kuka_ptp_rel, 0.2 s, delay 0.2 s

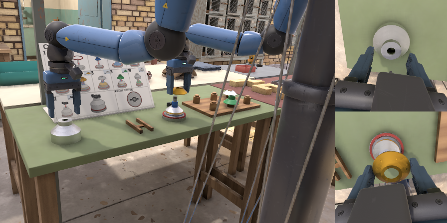R joints -32 6 92 0 -98 32, 411 -7 115, 0 -1 -100, 0 -100 1, 69. L joints 33 5 89 0 -94 -33, 406 425 93, 0 0 -100, 0 -100 0, 64. Torso joints 845. Base. Camera -408 623 379, 77 -55 -33, -56 -82 6

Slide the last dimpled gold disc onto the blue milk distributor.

R: PTP_REL {A1 -0.08, A2 0.12, A3 -0.17, A4 -0.03, A5 0.01, A6 0.07}
R: GRIP(64.1)
L: PTP_REL {A1 0.08, A2 0.12, A3 -0.23, A4 0.03, A5 0.07, A6 -0.08}
